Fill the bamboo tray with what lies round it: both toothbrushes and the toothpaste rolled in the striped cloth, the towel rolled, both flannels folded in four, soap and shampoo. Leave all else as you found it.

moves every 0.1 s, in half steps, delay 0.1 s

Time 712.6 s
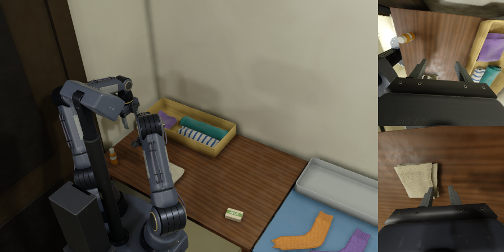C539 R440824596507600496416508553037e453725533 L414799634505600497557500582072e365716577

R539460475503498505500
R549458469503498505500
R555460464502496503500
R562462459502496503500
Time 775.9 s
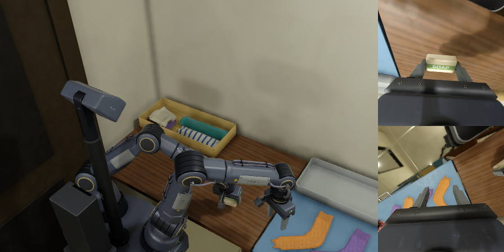C539 R565791473500600500449500586060e491707461 L527823530513594531408500539070e452736531

L471466557497502502497
L469470558
L468476559498502501500
L467480562498502501497
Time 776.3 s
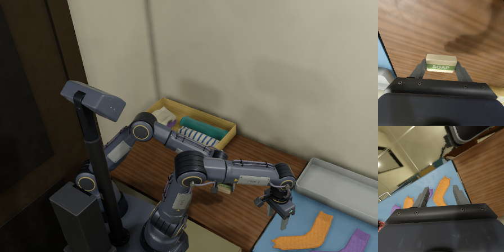C539 R565791473500600500449500586060e491707461 L522817542513595529409500540070e445729540

L466484563498502501500
L463484567498502501497
L461484571498504501497
L461484573498504501500
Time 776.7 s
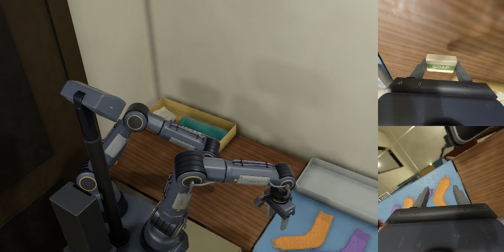C539 R565791473500600500449500586060e491707461 L515814556512595527409500542070e439724548

L458484576497502502500
L457486578
L457488581498502501500
L456488584499504503500e461492549
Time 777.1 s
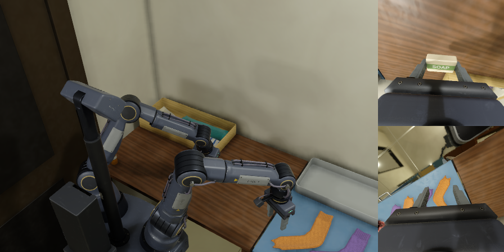C539 R565791473500600500449500586060e491707461 L507811572512596525410500544070e430720557

L457490581
L457490581498502501500
L458492583
L459492585500504500500
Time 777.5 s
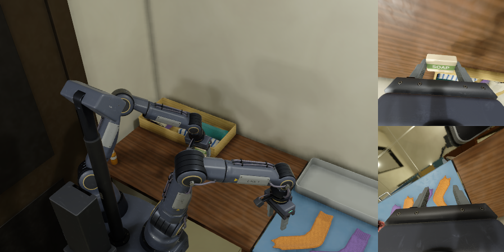C539 R565791473500600500449500586060e491707461 L498809589511597524411499546070e422718566

L459496582500504500500
L461496581
L462498582500502500500
L463498587502504499500
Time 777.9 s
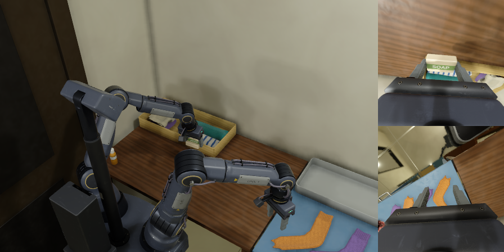C539 R565790473500600500449500586060e491707461 L490809606512597523412499548070e415718573

L461498588
L462498589502502499500
L462500592503504498500
L463502594
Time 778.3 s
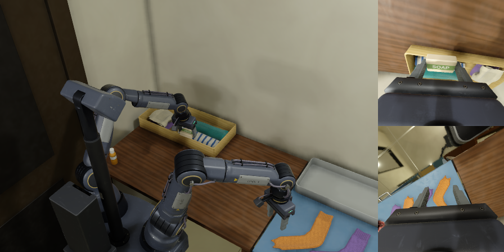C539 R565790473500600500449500586060e491707461 L482809625513596524413499550070e410721580

L461500595504504495500
L465500593504504495500
L465500593505504497500
L466502594505502497497
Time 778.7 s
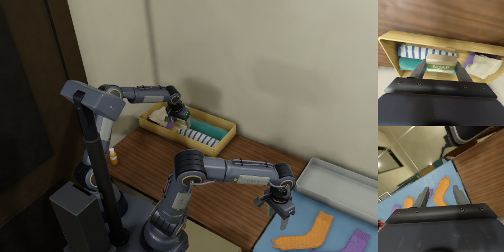C539 R565790473500600500449500586060e491707461 L475809645516595525415500553070e406724587

L468504588505502497500
L470502587505502497500
L474504579505502497500
L478502574505502497500
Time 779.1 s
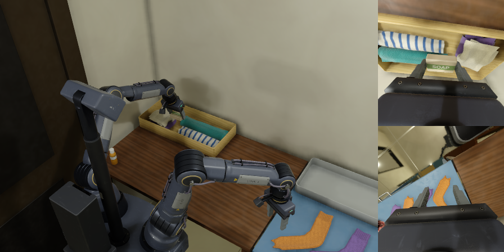C539 R565790473500600500449500586060e491707461 L469810664518594528416501554070e403731595

L482502569505502497500
L486504564505502497500
L490506556505502497500
L492508555506502498500
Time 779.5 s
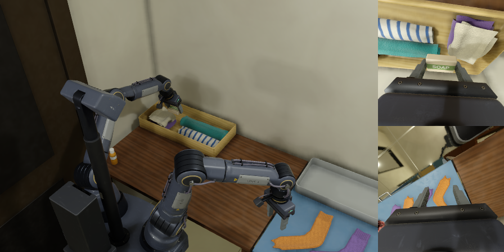C539 R565790473500600500449500586060e491707461 L466811678521593530417501555070e403738601

L493512553506500498500
L494516555505500497500
L495518552507500495500
L496520551507502495500
